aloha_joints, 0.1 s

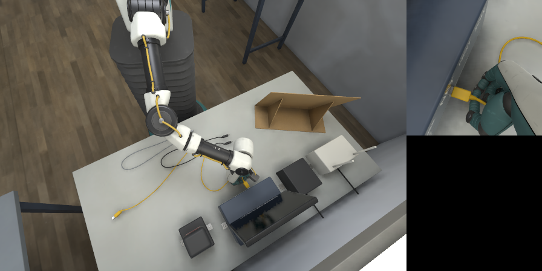R joints -6 63 65 -133 68 -28, 328 -644 823, 57 -16 -81, -79 -35 -49, 0, tips 17 38 105, 20 48 106, 6 44 72, -10 40 64, -21 39 57. Torso joints 407. Base. Camera 125 -767 1682, 4 38 -92, 100 -9 1
[-0.099, 1.104, 1.141, -2.314, 1.187, -0.485, 0.00, 0.017, 0.038, 0.105, 0.020, 0.048, 0.106, 0.006, 0.044, 0.072, -0.010, 0.040, 0.064, -0.021, 0.039, 0.057, 0.407, 0.000, 0.000, 0.000]

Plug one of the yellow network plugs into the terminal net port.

[-0.077, 1.097, 1.118, -2.321, 1.189, -0.506, 0.01, 0.019, 0.046, 0.101, 0.022, 0.040, 0.101, 0.006, 0.044, 0.069, -0.010, 0.040, 0.061, -0.020, 0.039, 0.055, 0.407, 0.000, 0.000, 0.000]
